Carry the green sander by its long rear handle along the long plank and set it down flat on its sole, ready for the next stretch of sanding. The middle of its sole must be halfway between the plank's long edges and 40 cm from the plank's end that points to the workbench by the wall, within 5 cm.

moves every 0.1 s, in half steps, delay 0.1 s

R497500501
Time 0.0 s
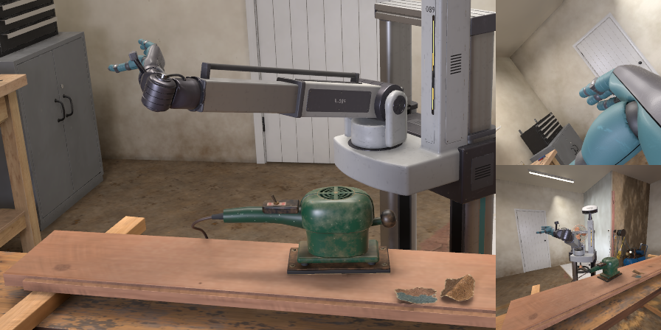C519 R418598748422501563558465573093t515490622i521603619m504605623r487605619l472601598e460616714

R497492492504496497500
R493482477511488492500
R492468458519478485500
R488458443523468480500
R487454431527464476500
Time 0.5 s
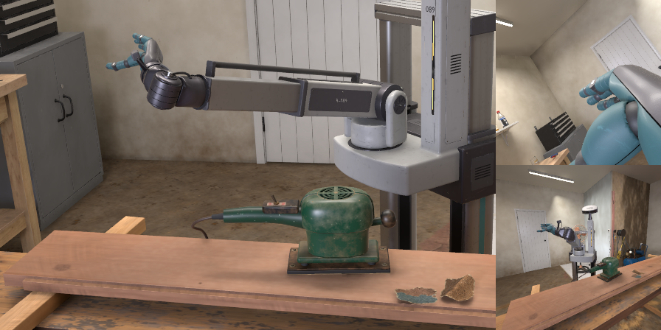C519 R416593742416502554547454575093t515490622i521603619m504605623r487605619l472602598e463615712

R488456425530462470500
R491464422532462467500
R495472424532464467500
R500480427530464466500
R501490429530464466500
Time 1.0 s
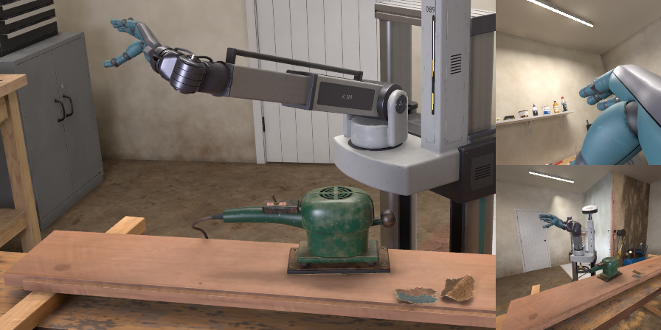C519 R414584723406515529510429569093t515490622i521603619m504605623r487605619l472602598e476607709

R506494432530462466500
R509500436530462466500
R514506435529462467500
R518510435529460467500
R524514438528458469500
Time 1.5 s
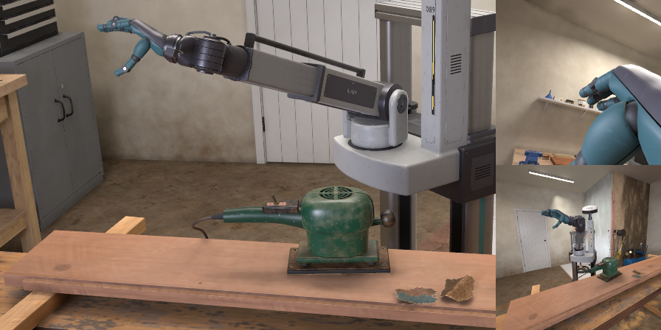C519 R416584703408539506467416544093t515490622i521603619m504605623r487605619l472602598e487598710

R529516441527456471500
R535520441528456474500
R541522442527454476500
R547524445525452476500
R549528450523450480500
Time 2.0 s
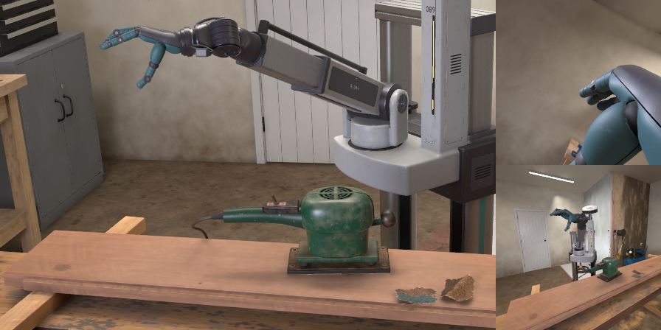C519 R427591685424564485436423498093t515490622i521603619m504605623r487605619l472602598e495591714

R551530454522450482500
R554534457522448482500
R556540463521448484500
R559544466520446485500
R560552473521444488500
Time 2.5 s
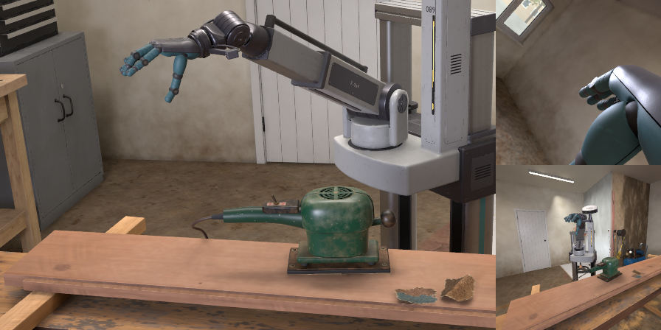C519 R442600672445578471436438454093t515490622i521603619m504605623r487605619l472602598e499589720

R561558479520444487500
R560564487519446489500
R557570492519444489500
R555576500518444491500
R556578507515442492500
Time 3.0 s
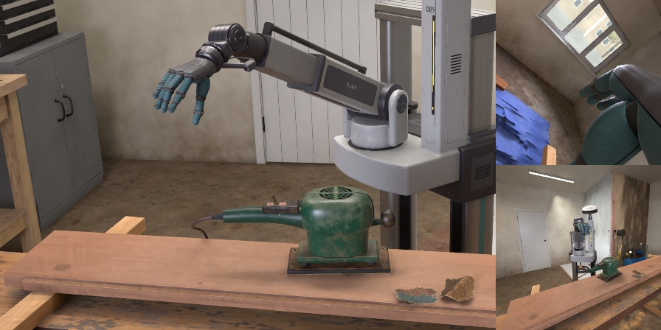C519 R459617667468588465464455418093t515490622i521603619m504605623r487605619l472602598e497595726

R553580515513442491500
R552582521512442490500
R550584529511444492500
R550586535508444493500
R545582540506446492500
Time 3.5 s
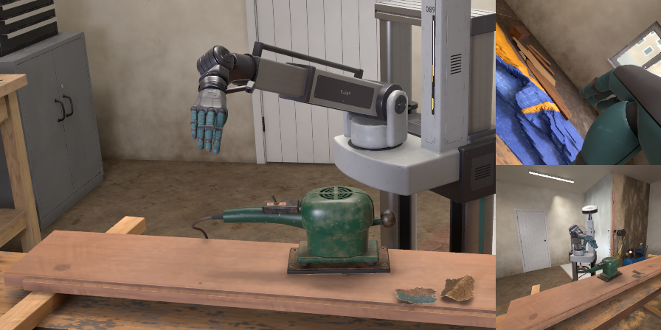C519 R475639672491593465507465407093t515490622i521603619m504605623r487605619l472602598e491608732

R540574542504450491500
R530558535504460493500
R521542526503472495500
R512524517502484496500
R503510508
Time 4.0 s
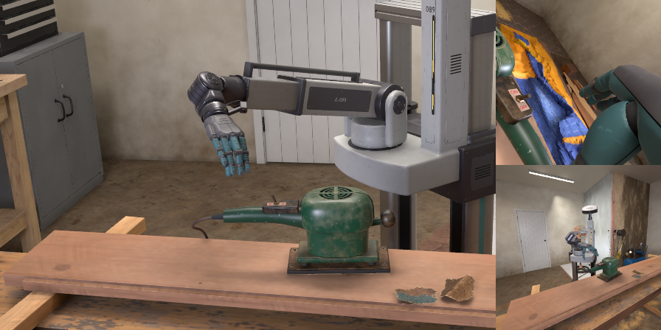C519 R484654680507594467537466413093t515490622i521603619m504605623r487605619l472602598e484622736

R498502504501498498500
hold
hold
R499512497
R500530491500498500500
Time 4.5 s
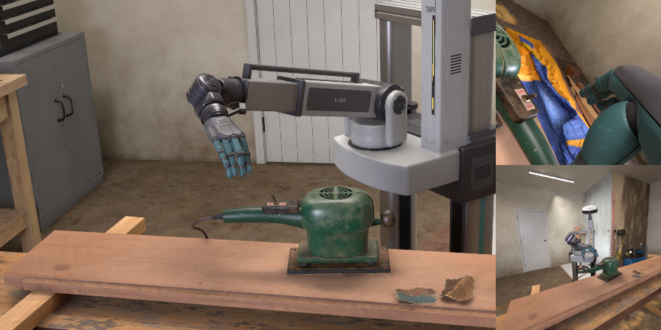C519 R484655681509594467539466414093t515490622i521603619m504605623r487605619l472602598e484623736

R503550486500496500500
R502566481500496500500
R504578478500494500500
R505580476500494500500
R507578477500494500500
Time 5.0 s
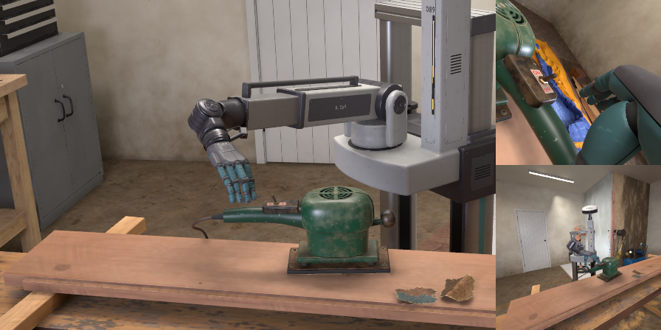C519 R486671676510594468543467416093t515490622i521603619m504605623r487605619l472602598e483635732

R507574477500494500500
R506566478500494500500
R506550483
R503536488
R501526494
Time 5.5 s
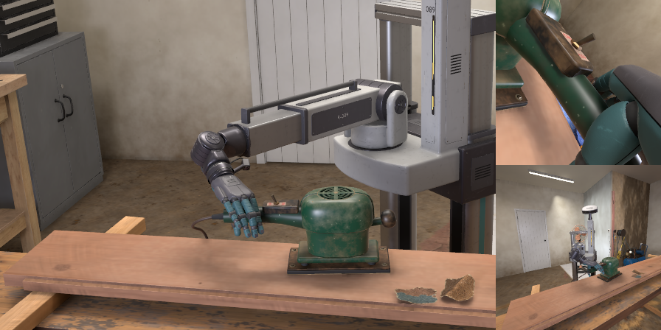C519 R488688670512594468546467418093t515490622i521603619m504605623r487605619l472602598e483650725

R499516497
R500508500
hold
hold
R497498501
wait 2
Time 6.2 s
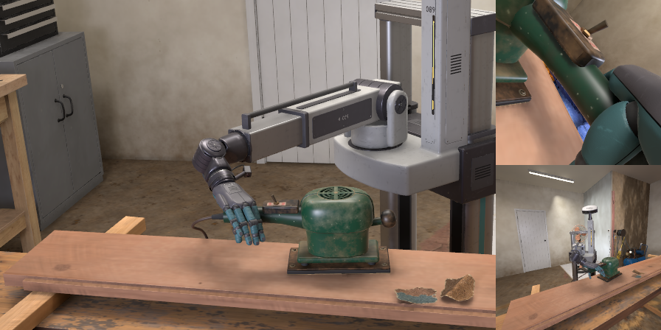C519 R488691669512594468546467418093t515490622i521603619m504605623r487605619l472602598e484654724

R496498503
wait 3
Rt507504501i500503499m500501500
Rt534523501i501509496m500510498r500504498
Rt556553489i503523487m500522492r498514493l497504497
Rt550578469i505529479m500531485r497523486l494509493
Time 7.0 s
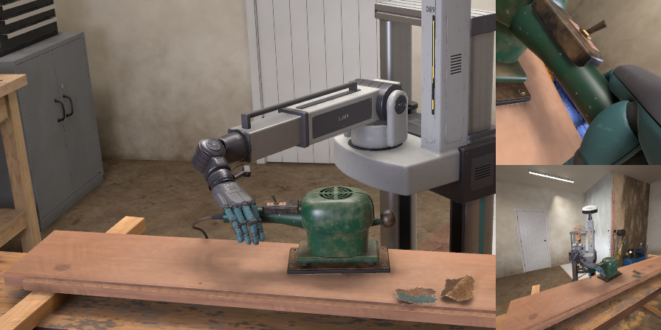C519 R488691669512594468546467418093t527496624i521607618m504608623r487606619l472602598e483653724

Rt514586455i504525478m500529482r496528478l491515487
Rt485565462i503514486m501519486r497520483l492514485
Rt481536479i501503497m501509491l495506494
Rt485520490i501493508m500503497r499505495l498502497
R500490500502502496500t480516499i498453527m500483513r500493507l499498502
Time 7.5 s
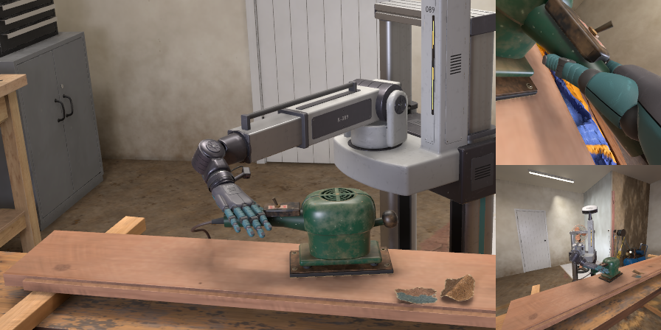C519 R488692670510594468548467418052t582577586i525641591m505645602r483638596l461618584e483654724

Rt474507506i497412513m500428521r502450524l502481514
Rt465498511i496403479m501397492r506404505l511439516
R496504503t456498508i498433462m501411461r508404471l518420490
Rt462501503i499466468m501454457r500439455l516435467
Rt474503498i498488478r500479467l512470464
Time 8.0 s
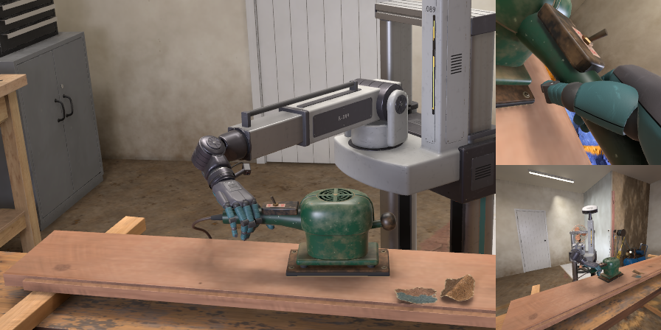C519 R488691669511594469547468418000t558562606i521544595m505543602r490548606l469559601e483653724

Rt486502497i499492483m500497492r502495487l506493481
Rt490502496i498494483m500498494r501498493
Rt493503494i498494482m500498493r501498492l502498491
Rt495504494i498494481m500498492r502498491
Ri498494480m501498492r502498490l503498490
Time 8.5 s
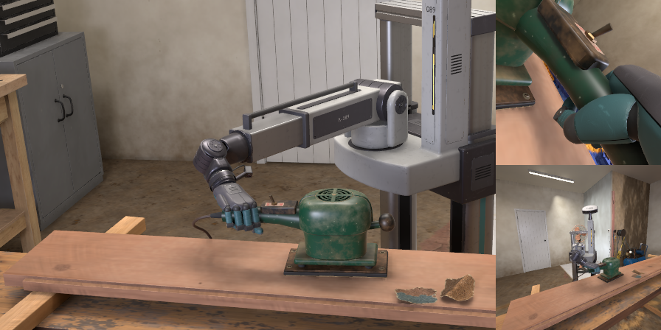C519 R489692669512594469545467417000t538561602i520536585m505531582r490528578l479530571e484654724

Rt494504497i498494479m501497491r502498489l504498489
Rt494504497i498494478m501497490r502498488l504498488
Rt494505498i498495477m501497488r503498487l504498488
Rt494504500i498495476m501497487r503498486l504498487
R496486503500494496500t495507500i498495475m501497487r503498485l505499486
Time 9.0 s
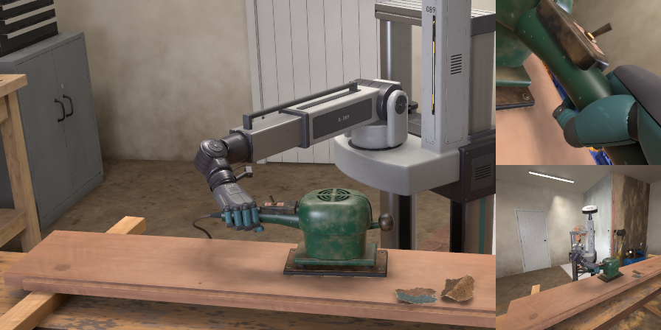C519 R489692669512594468544467417000t540561597i519535583m505530581r491528577l479530570e484654725

R501472503498494486500i498495474m501498486r503498484
R506460501496496476500t494510497i499495473m501498485r503498483l505498486
R510452503496496471500t493510497i499496472m501498484r503499482l504499488
R510448503497496470500t493509498i499495472m501499484r503500482l504499489
R510446503495496469500t493509498m502500484r503500481l504499489
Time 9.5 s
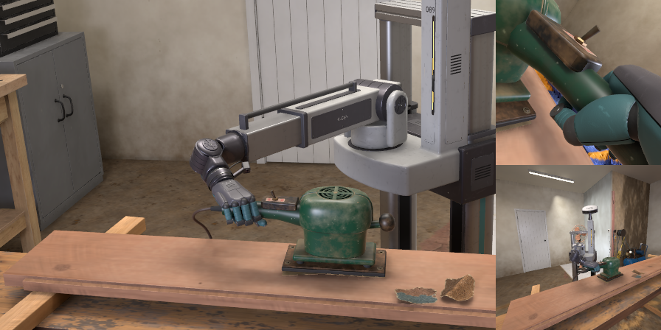C519 R491688669524591468540460417000t543560602i519534584m505529577r491527572l479529564e482653724

R510436503496496471500
R507422504t492518492i500496468r503501481l505499490
R501422503t492521490
R495418506t492522488m503501484l506498491
R495438506500500469500t492523487r504502480
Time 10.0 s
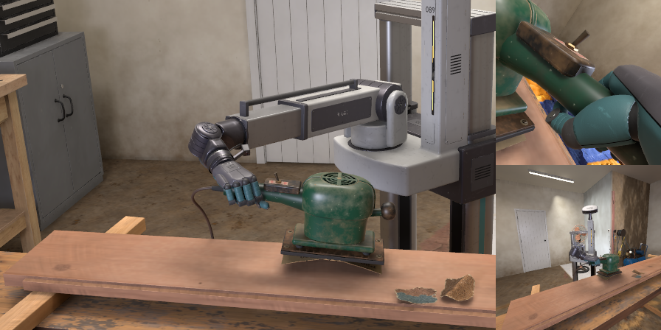C519 R493675669526590466541458419000t545554606i518532587m505528577r491526570l479530562e482643724

Rt492524486i501497467m503502483
Rt491524485l506498491
Rt491524485m503502483r504502479l506498492
Ri502497467m504502483l507498492
Rl507498492
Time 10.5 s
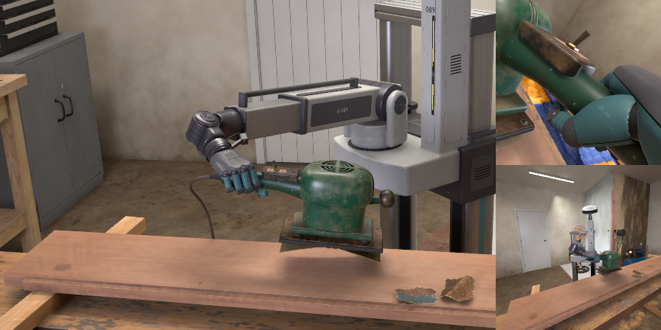C519 R492669669527590466541458419000t545554606i518532587m505528577r491526570l480529563e482639725

hold
Rt491524484i502497467l507499492
Rr504503478
hold
R489484508501502467500t490525483l507500492
R471484515501506467500
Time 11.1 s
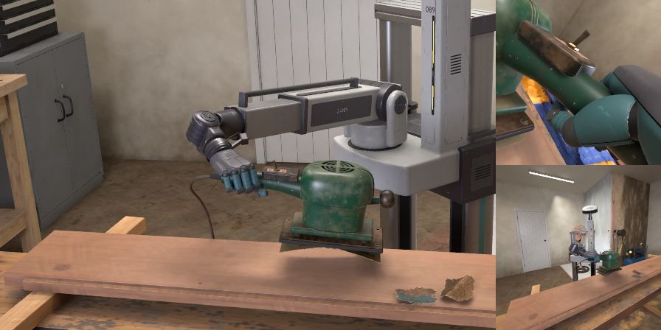C519 R492669669526590466541458419000t546555606i519532587m505528577r491526570l481528564e482639725

R444482524501508467500
R423482531501512467500
R408486538499514457500t490524482
R400486540499516457500r504502477l506500492
R398484541498516463500
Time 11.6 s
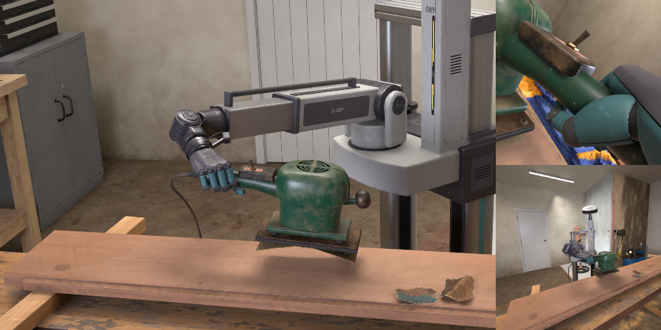C519 R476670674526589464533456416000t545555606i519532587m506528577r492526570l482528564e470640731

R398482541498516468500t490524482l505500493
R399482542496516467500t490524481
R399480542496516467500
R399480542495516469500l504500493
R398482541495516469500
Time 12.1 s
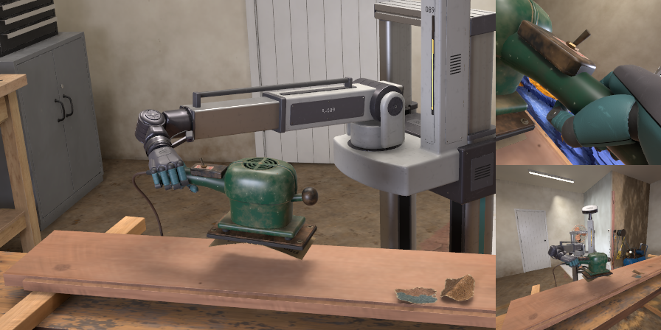C519 R452670683525588460521455413000t545555605i519532587m506528577r492526570l481528564e449641741

R398482541493516468500r505502476l503500494
R398482541491516469500
R402480541491518469500t490524480l503500494
R403482539491518469500m503503484l503500495
R417486533491516469500
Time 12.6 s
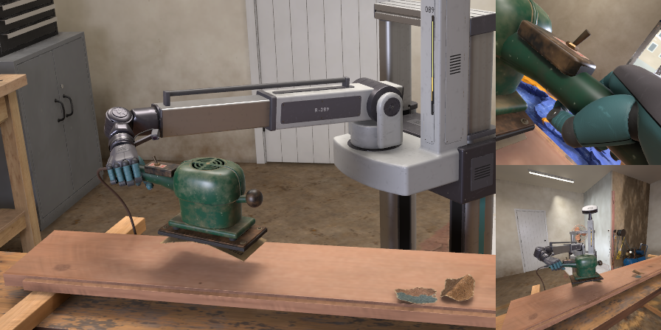C519 R421670694520588457507455411000t545555605i519532587m506528577r492526570l480528564e429641751

R435496528490512471500
R457512519490508471500m503502483
R476530513i501497467
R490540506
R500538504
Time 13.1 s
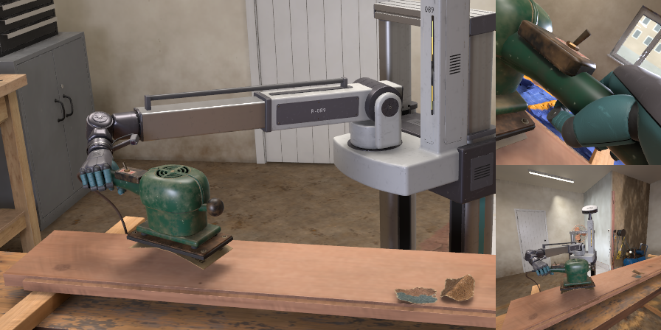C519 R405676700517588456498455410000t545556605i519532587m505528577r492526570l480529564e417646756

R503528504l503499496
R503516504486500473500
R500506504488500474500
R496496507490500480500
R494494508493500483500
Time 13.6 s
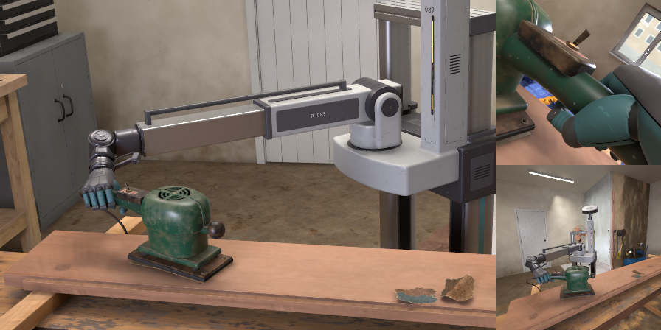C519 R405688700515589456499456410000t545556605i519532587m505528577r492526570l480528564e417655756

R494498508
R491500509494502484500
R489500508497502492500m503502483r505502475
R490500511500502496500t490521483
R490502511503502499500i501496470m503502482
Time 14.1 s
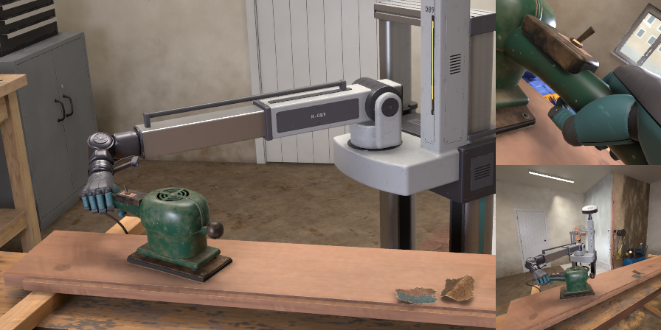C519 R403690701513589457501457410000t545559602i519533584m506529576r492526571l480528565e416657757

R491500509503502499500t489517486
R492496507l504499495
Rt490516487r504502475
R495494506501504498500l503499494
Rt490516488i500496471m502502481
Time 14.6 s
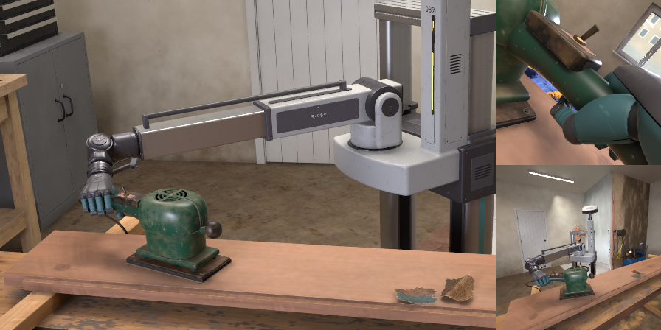C519 R403692702512590459502458409000t544561601i520533583m506529576r492526571l480529565e415658757

hold
R496508503503502512500t492502502i499498494m499500498r499500498l501500499
Rt492499504i500499501m499500500
Rt489483514i501511522m500505515r499501504l501500500
Rt486461521i502536535m500529537r499512529l500503514
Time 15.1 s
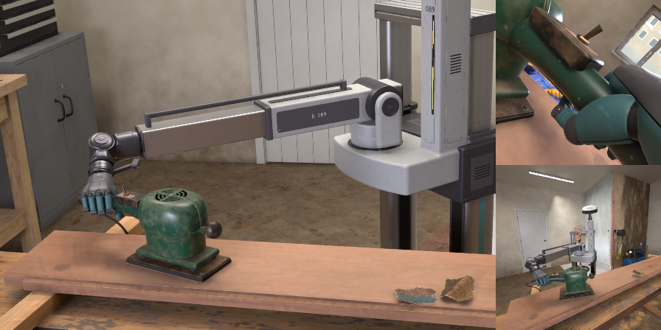C519 R402692702507591459504459409000t542560602i520535586m505530579r491527575l479529568e417657757

R496510503502500501500t483448518i502560530m499560542r497541546l495528534
Rt484453508i500551513m499562527r496567539l492559532
Rt490470501i500532499m499542509r497560517l493562515
Rt493477497i500515496m500519500r501534501l496544497
Rt490483496m500511499r501515497l501517494
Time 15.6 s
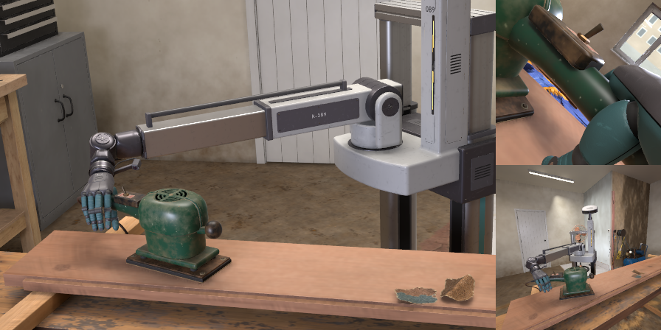C519 R402692702506591459503459409080t522501624i521596621m504594624r487588623l471581606e417658757

Rt491487496r500509497l501508496
R498490504500502500500t493493497
R499470511500504500500t496498499l500502499
R498450517500506500500t498501500l500501500
R497438521500508500500t502506502
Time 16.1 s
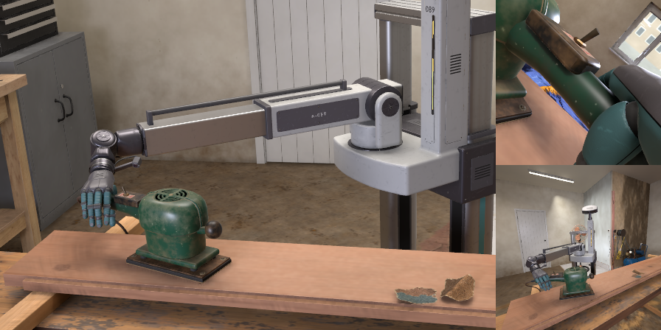C519 R402689703506591459502459409093t511482619i522603619m504605623r487605619l471601599e418655758

R497432521500508500500t504507502
R499430520500508500500
R506422516500512500500
R509410513500516500500
R511408510500518500500
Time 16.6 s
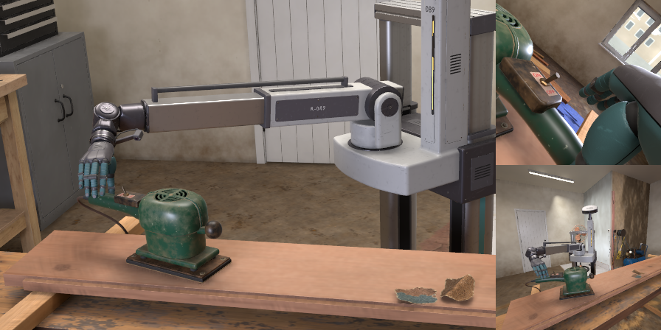C519 R401671708502591459494459409093t515490622i522603619m504605623r487605619l471602598e422639763

R512412508500516500500
R509430504500512500500
R505452503500510500500
R503474504
R501490503
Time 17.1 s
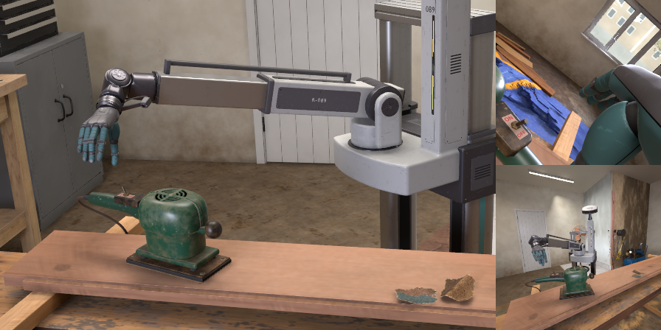C519 R404651710497591460482460410093t515490622i522603619m504605623r487605619l471602598e430622764

hold
hold
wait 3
R500502500
hold
R500500500
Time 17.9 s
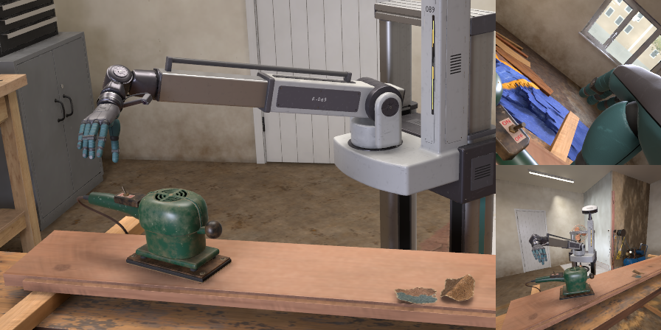C519 R404650710496591459481460410093t515490622i522603619m504605623r487605619l471602598e430621764

hold
hold
hold
hold
hold
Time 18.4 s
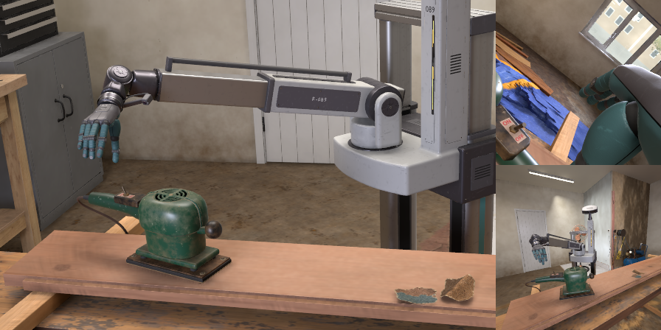C519 R404650710496591459481460410093t515490622i522603619m504605623r487605619l471602598e431621764

hold
hold
hold
hold
hold
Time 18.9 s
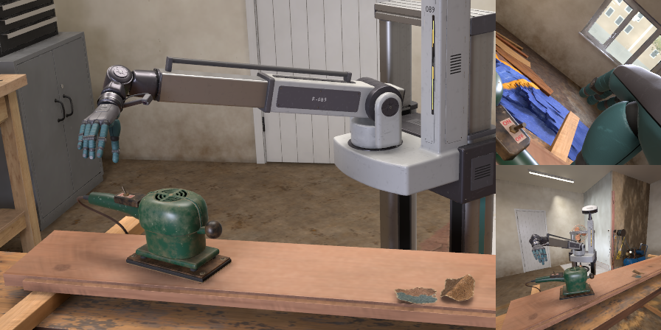C519 R404650710496591459481460410093t515490622i522603619m504605623r487605619l471602598e431621764

done
